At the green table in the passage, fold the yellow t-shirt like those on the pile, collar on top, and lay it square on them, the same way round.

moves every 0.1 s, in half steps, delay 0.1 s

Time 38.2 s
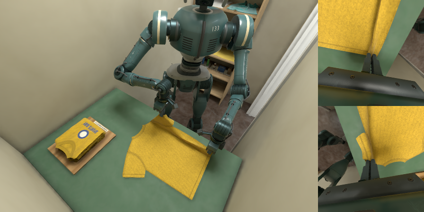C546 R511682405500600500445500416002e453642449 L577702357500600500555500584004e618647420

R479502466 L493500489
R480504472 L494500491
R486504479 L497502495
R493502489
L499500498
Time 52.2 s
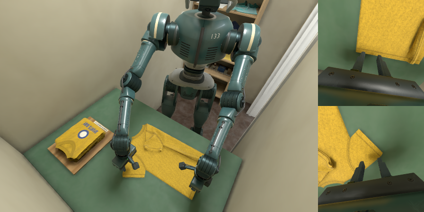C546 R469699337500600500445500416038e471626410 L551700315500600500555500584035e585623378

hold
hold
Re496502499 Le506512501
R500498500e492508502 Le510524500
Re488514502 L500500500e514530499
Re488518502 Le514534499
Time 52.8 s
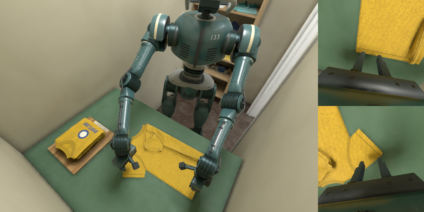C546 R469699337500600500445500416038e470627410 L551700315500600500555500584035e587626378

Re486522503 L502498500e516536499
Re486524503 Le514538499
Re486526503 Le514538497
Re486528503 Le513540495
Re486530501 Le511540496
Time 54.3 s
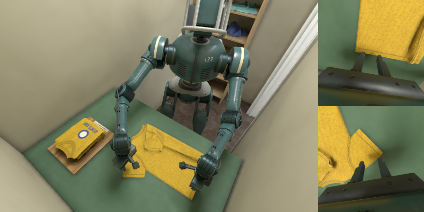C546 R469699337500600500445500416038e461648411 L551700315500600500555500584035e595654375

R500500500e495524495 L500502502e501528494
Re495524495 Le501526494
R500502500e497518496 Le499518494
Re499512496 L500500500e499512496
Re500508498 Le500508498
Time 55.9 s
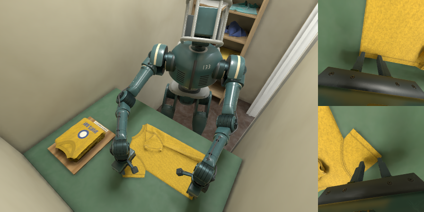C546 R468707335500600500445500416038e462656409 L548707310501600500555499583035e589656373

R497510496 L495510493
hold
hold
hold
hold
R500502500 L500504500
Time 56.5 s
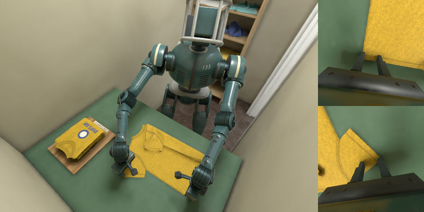C546 R467709334500600500446500416038e463657409 L547710309500600500555500583035e585653373

R500506500 L500506500
R500508500 L500506500
R500508500 L500506500
R500506500 L500508500
R500506500 L500508500
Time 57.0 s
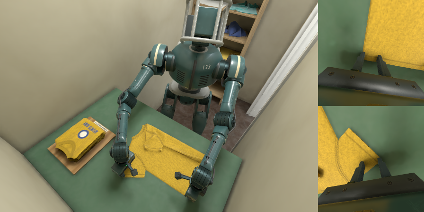C546 R467711334500600500446500416038e463657409 L547711309500600500555500583035e585653373

R500508500 L500508500
R500510500
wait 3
L500510500
hold
hold
R500510500502500500491 L500508500500500502491
hold
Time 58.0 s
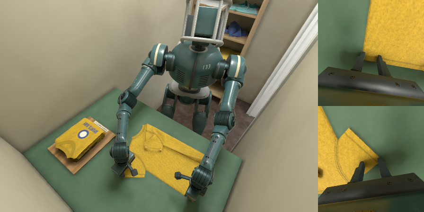C546 R467711334500600500446500416038e463657409 L547711309501600500555500583035e585652373

R500508500
R500508500500500500491 L498510498500500500491
hold
R498508500500500500492 L500508500500500500492
hold
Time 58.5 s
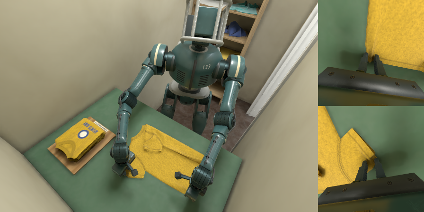C546 R467711334501600501446501416021e464657409 L547711309500600500555500583018e585652373

R498508498500502502494 L500508498500500500495
L500510498
R498510500500500500497 L500510500502500500497
hold
R498508500500500500497 L500508500
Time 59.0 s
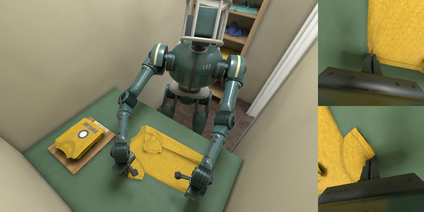C546 R467711334500600500446500416003e464657409 L547711309500600500555500583004e585652373

hold
R498510500
L500510500
hold
hold
hold
hold
L500508500
hold
L500510500
R498508500
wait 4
R498490502498500502500 L500500500498498502500
R499470504497502505500 L502492502497498505500
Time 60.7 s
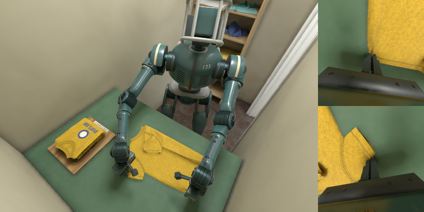C546 R467711334500600500446500416002e463657409 L547711309500600500555500583004e584652373

R503460505495502505500 L503488504497500505500
R506458509495500503500 L503486504495500503500
R509460513493500504500 L503488504495500503500
R509460516493500505500 L505488505495500503500
R515458522493500505500 L504486507495500505500
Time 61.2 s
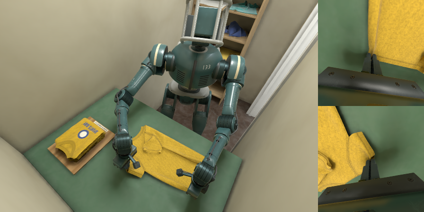C546 R469700336496600494445493417002e458657412 L548708309497600496555505584004e591659374

R517458525491500506500 L506486509495500505500
R520460531491500506500 L506486511495500503500
R523462534491500506500 L508488511493500504500
R524468538491500506500e476500521 L509488513493500505500
R526472540491500506500e469486520 L509490513493500505500
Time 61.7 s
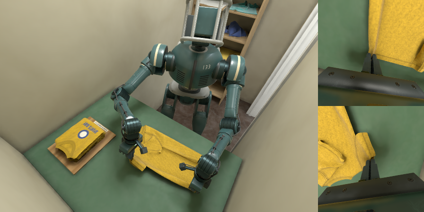C546 R474689345490598485446482418002e452658418 L549704312493599489554513583004e597666375

R529478541491500506500e469480520 L509492515495500503500
R529482541491500506500e473480520 L511494514495500503500
R528488539493500505500e477482517 L509496513495500505500
R526494538493500504500e481486516 L509498513495500503500
R524500536493500504500e485490515 L509500513495500503500
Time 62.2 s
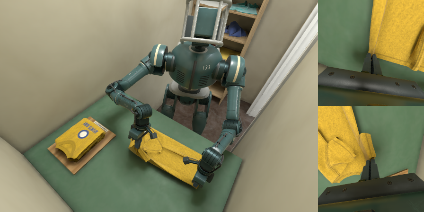C546 R482684356484596477447472420002e445654423 L552702316489598484553520582004e603673378

R521502533495500503500e488488511 L506502511495500503500
R518504527495500503500e491486506 L506502509496500503500
R515506522496500503500e493492505 L505502507496500503500
R509504513498500502500
hold
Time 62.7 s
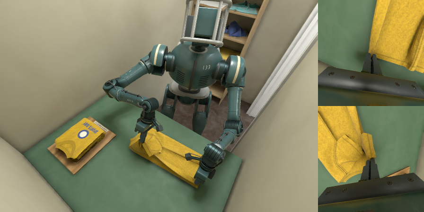C546 R486685363481594472448466421002e441651426 L554702318486597480553525581004e607677381

hold
R500500500
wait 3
R505502505498500500500 L500500502
R508504511496498501500 L501502504498500500500
R509506515496498503500 L501504504496500503500
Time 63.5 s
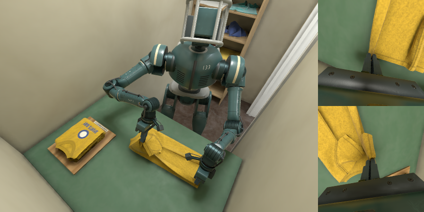C546 R487685364481594471448466422002e441651426 L554702318486597480553525581004e608677381

R511508516496500503500 L503504504495500503500
R514510520495500503500 L503502504495500503500
R515512522495500503500 L503504505495500503500
R513516522495500503500 L503504505493500504500
R515518522495500503500 L503506505493500505500
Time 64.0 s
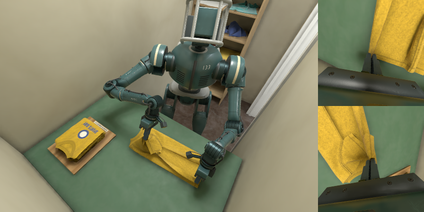C546 R490687369479592467450461423002e441653428 L554703319484596475552530580004e610680383

R515520522495500503500 L503506504495500505500
R514522520495500503500 L503504504495500505500
R512524520495500503500 L503506504493500504500
R512526520495500503500 L503506504493500504500
R511526516495500505500 L503506504493500505500
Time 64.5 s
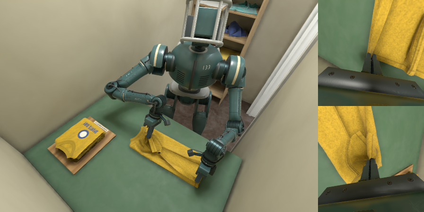C546 R494693375476589462451455425002e441657429 L555705321480593469551537578004e614684386

R511526514495500505500 L503506504493500505500
R509526513495500503500 L503506504495500503500
R508526511495500503500 L500504502495500503500
R506524509 L500506502495500503500
R505522507496500503500 L502506502495500503500
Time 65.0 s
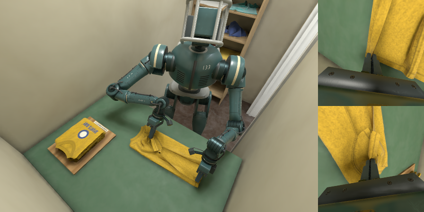C546 R497700379473586458453450428002e443661431 L555706321477590464549543575004e617687389

R503518505496500503500 L502504502495500503500
R503516504496500503500 L500504502496500503500
L500502500
hold
R498500500
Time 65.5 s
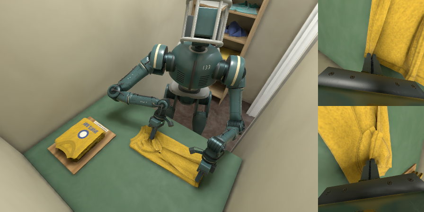C546 R498705380471585455454447429002e444664432 L556707322474588461548547574004e619689392

hold
hold
hold
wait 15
R505502505505500497500 L502502502504500497500
R508504511511500492500 L505502503509500494500
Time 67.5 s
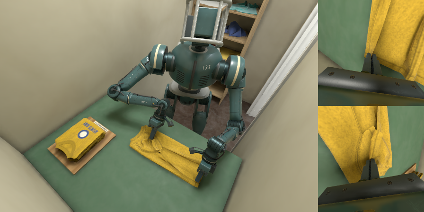C546 R498705380471585456454447429002e443664432 L556707322475589461549546574004e619689391

R509504515513500491500 L503502504511500494500
R507504513513500491500 L503504504511500494500
R505502507509500494500 L503502504507500495500
L500500502
hold
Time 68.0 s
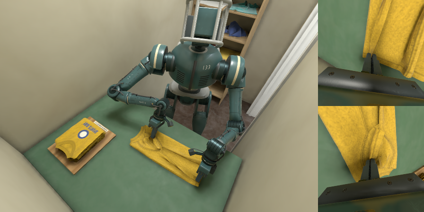C546 R499705383477591465450458424002e443664432 L557708323480593469551538578004e617686389

R500500500
hold
R500500500502500500514 L500502500500500500513
R500502502507500496500 L500502500505500497500
R502504502511500492500 L500502500511500494500
R503504504514500489500 L500500502511500494500
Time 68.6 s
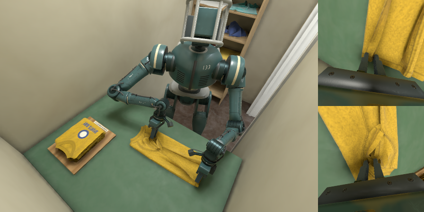C546 R500706383479592468450461423016e443664432 L557708323481594471551535579017e616686388

R503502505516500489500 L505502505511500494500
R505502507516500491500 L508502509511500492500
R506502511515500491500 L506502511511500492500
R509502515513500491500 L509504515513500491500
R511500516511500492500 L511502516511500494500
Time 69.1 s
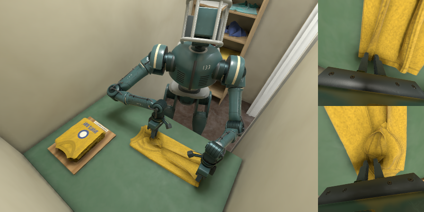C546 R501706385488597481447478418016e443664432 L558709325488597481553522582017e613683385

R514500518509500494500 L511502516507500495500
R512500520505500497500 L512502518505500497500
R512500518 L512502520
R512500518e502498498 L512500520
R512500518 L514500518
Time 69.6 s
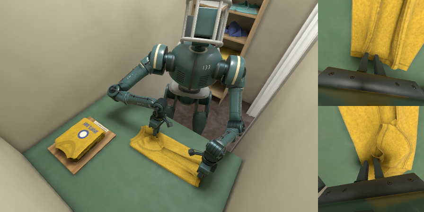C546 R504706390491599487446484417016e443665432 L561709330491599487554516583017e615684386

R512498518 L511498516
R511494514496500503500 L509494515496500503500
R508488511491502506500e502490487 L506488511491500506500
R505480507484500511500e498474478 L505482507484500509500
R503476504480500512500e501470475 L503478505480500512500
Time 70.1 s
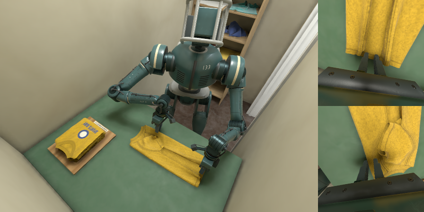C546 R507704394488598482446478419016e444664431 L564707334488598482553522582017e619686389

R502484502487500509500e499482484 L502484502487500509500
R500494500496500503500 L500494500
hold
R500500500500500500500
R500502502
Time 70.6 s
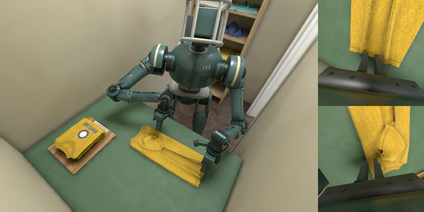C546 R507701394483595474448469421016e444660427 L564704334483595474552531580017e622688392

L500502500
Re500496502 Le499498506
Re501492504 Le500494508
R500502498e499490506 Le502488510
Re499488506 Le504486509
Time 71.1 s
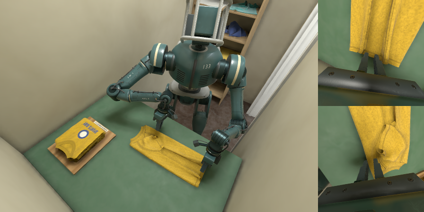C546 R507702394483595474448469421016e444659428 L564704334483595474552531580017e622688393

Re500484508 Le506482511
Re500482508 Le507478513
Re500478510 L500502500e505476513
Re500476510 Le505474515
Re502474510 Le505470515
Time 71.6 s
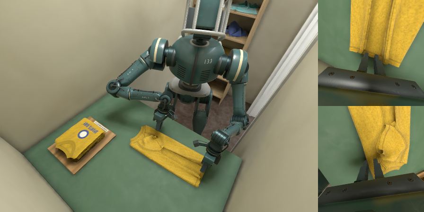C546 R507702394483595474448469421016e444654430 L564705334483595474552531580017e623682395

Re502474510 Le505468515
Re502474510 L500500498e503468514
R498502500e502474510 Le503468514
Re504474509 Le503468514
Re504472507 Le502466512
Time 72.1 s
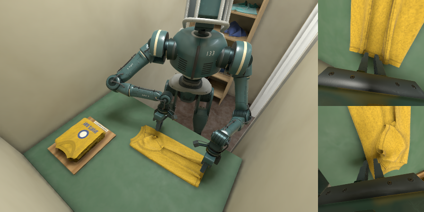C546 R507702394483595474448469421016e445647432 L564705334483595474552531580017e624674399

Re505472507 Le500466512
Re505474507 Le500466512
R500498500e505474507 Le500466510
Re507474505 Le498466511
Re507474505 L500498500e498468509
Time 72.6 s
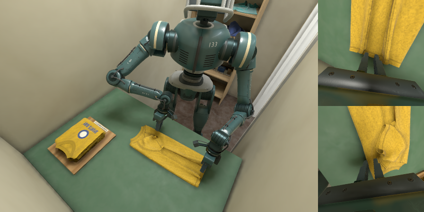C546 R507702394483595474448469421016e446640434 L564705334483595474552530580017e624664402

Re505478503 L500498498e497472507
Re505482503 Le499478506
Re505486503 Le499482504
R500498498e504490501 Le501486504
R500498500e502492502
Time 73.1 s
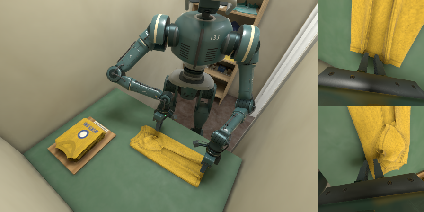C546 R507702394483595474448469421016e447634436 L564705334483595474552531579017e623657404

L498498500
hold
hold
hold
R496498501 L496498501 B500500501
R491498506500502500500 L488500502500502502500 B500501505
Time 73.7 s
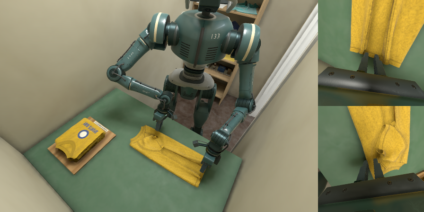C546 R507702395483595474448469421016e448633436 L564705334483595474552531579017e623656404

R487500509500504500500 L480500502 B501503509
R489500508 L484500501500502500500 B501503508
hold
L498498500
hold
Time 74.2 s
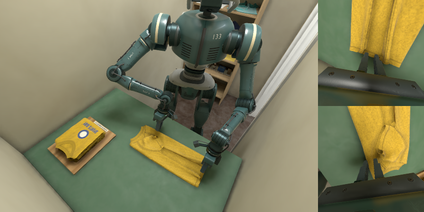C546 R507702394483595474448469420016e448632435 L564705334483595474552531580017e623656404

R500500500
hold
L500500500
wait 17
E497499
E480495
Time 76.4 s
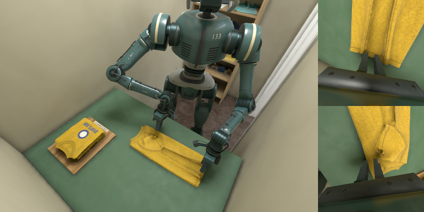C546 R507702395483595474448469421016e447632435 L564704334483595474552531580017e623656404

E456490
E437485
E437485
E457490
hold
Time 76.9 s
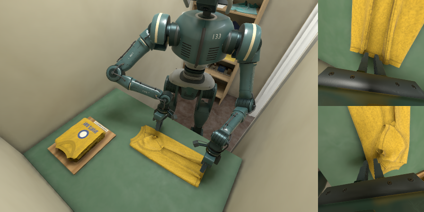C546 R507702395483595474448469421016e447632435 L564704334483595474552531580017e623656404

hold
hold
hold
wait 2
R489488497505500497540
R476478492511500495540
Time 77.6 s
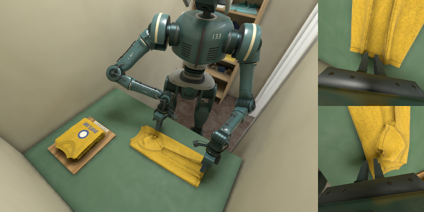C546 R507702395483595474448469421016e447632435 L564704334483595474552531580017e623656404

R461478486513500491540
R454486481515500490540
R450496476517500489540
R449504475519500488540
R449512475517500489540
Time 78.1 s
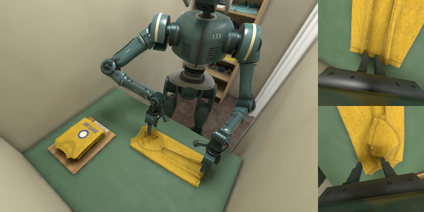C546 R497698390491599487446484417058e441624438 L564704334483595474552531580017e623656404

R453520474515500490540
R467528479512500492534
R480530483508500494500
R488530490
R495526494
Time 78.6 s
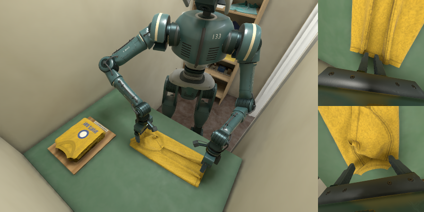C546 R487704384500600500445500416103e440623438 L564704334483595474552531580017e623656404

R497514499
R500504500
hold
hold
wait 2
R500502500
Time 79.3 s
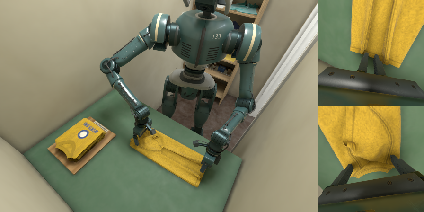C546 R486707384500600500445500416110e441624437 L564704334483595474552531580017e623656404

R500504500
R500506500
hold
R500504500
R500504500
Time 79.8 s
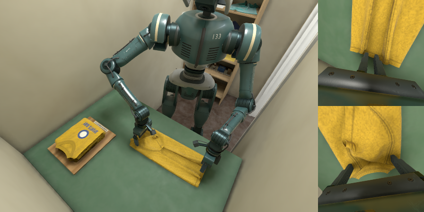C546 R486708384500600500445500416110e441624437 L564704334483595474552531580017e623656404

R500506500
hold
R500504500
R500504500
R500504500
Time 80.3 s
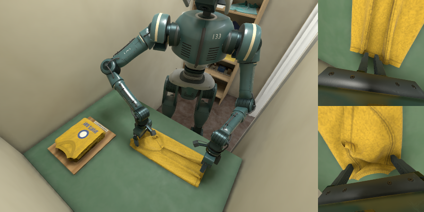C546 R486709383500600500445500416110e441625437 L564704334483595474552531580017e623656404

R498504501
R498504501
R500504500
hold
hold
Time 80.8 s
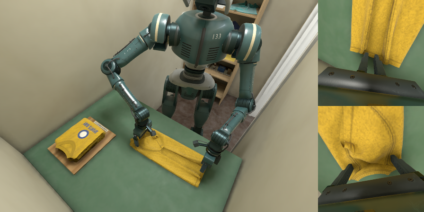C546 R486710384500600500445500416110e441625437 L564704334483595474552531580017e623656404

hold
R498502501
R496502505
R492502511
R488504515
R486504516500502500500
R485504519
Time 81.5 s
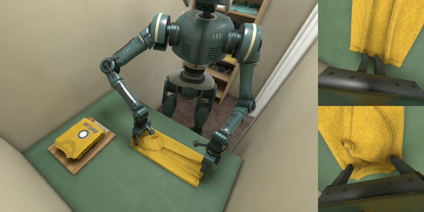C546 R484710385501600500445500417110e440625439 L564704334483595474552531580017e623656404

R483504520
R486504516501500502500
R488504513
R494504510
R496504506
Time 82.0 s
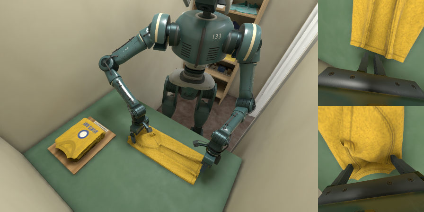C546 R481710389500600500444500417110e438623442 L564704334483595474552531580017e623656404

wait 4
R497504504
R495504507
R490504512
R486504516
R483504520501502502500
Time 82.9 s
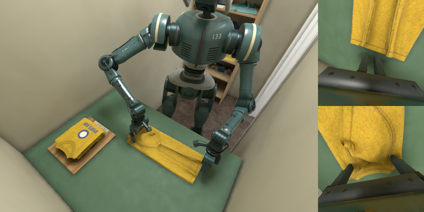C546 R480710390500600500444500417110e437623444 L564704334483595474552531580017e623656404

R481504521
R478504523
R477504525500500500500
R478504527
R476504528
